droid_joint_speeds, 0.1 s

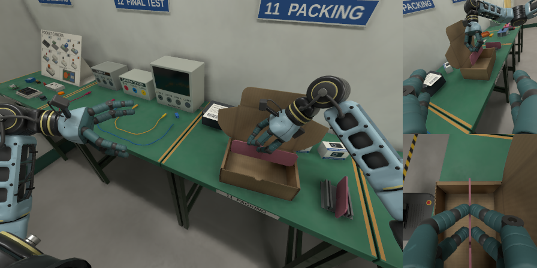R joints 66 20 -46 83 -100 96 -128, 527 -16 138, -1 50 -86, 100 1 0, 0, tips 19 -7 131, 19 7 130, -19 8 131, -19 -8 131. L joints -7 38 47 120 -62 91 -152, 380 312 230, 45 -86 -22, -88 -38 -30, 112, tips 19 66 131, 19 -66 131, -19 -66 131, -19 66 131. Torso joints 596. Base. Camera 132 28 503, 70 23 -67, 32 -95 0

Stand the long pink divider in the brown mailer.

[-0.28, 0.07, -0.11, 0.03, -0.13, -0.26, -0.16, 1.00, 0.000, 0.000, 0.000, 0.000, 0.000, 0.000, 0.000, 0.000, 0.000, 0.000, 0.000, 0.000, 0.00, 0.00, 0.00, 0.00, 0.00, 0.00, 0.00, 0.00, 0.000, 0.000, 0.000, 0.000, 0.000, 0.000, 0.000, 0.000, 0.000, 0.000, 0.000, 0.000, 0.000, 0.000, 0.000, 0.00]
